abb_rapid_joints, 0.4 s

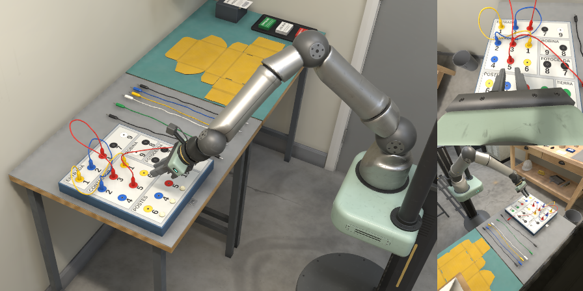R joints -12 45 37 96 81 -38 102, 629 371 132, 71 14 -69, 19 -98 0, 20. Torso joints 493. Camera -1 1363 1284, 30 -68 -67, -89 -45 6
MoveAbsJ [-12.2,45.0,37.1,96.1,80.5,-38.5,101.8], vmax, fine, tool0;
g_MoveTo 20.0;
Set_torso [493.0];

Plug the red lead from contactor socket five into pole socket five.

MoveAbsJ [-0.9,46.8,49.1,88.7,115.0,-44.8,58.5], vmax, fine, tool0;
